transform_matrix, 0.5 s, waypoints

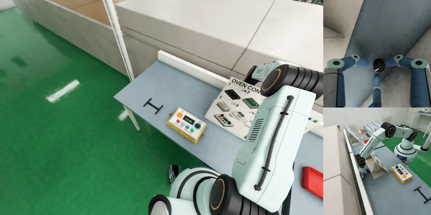R 584 -260 865, 4 -3 -100, 87 -49 5, 41, tips 0 -29 132, 25 14 133, -25 14 132. Base. Camera 38 218 1536, 51 6 -86, 12 -99 0
matrix: 0.495 0.868 0.043 0.584 0.869 -0.494 -0.027 -0.260 -0.002 0.051 -0.999 0.865; gripper: 0.041; thumb: 0.000 -0.029 0.132; index: 0.025 0.014 0.133; middle: -0.025 0.014 0.132
base: 0.000 0.000 0.000

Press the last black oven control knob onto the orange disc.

matrix: 0.495 0.868 0.044 0.584 0.869 -0.494 -0.027 -0.260 -0.002 0.052 -0.999 0.865; gripper: 0.013; thumb: 0.000 -0.016 0.133; index: 0.014 0.008 0.133; middle: -0.014 0.008 0.132
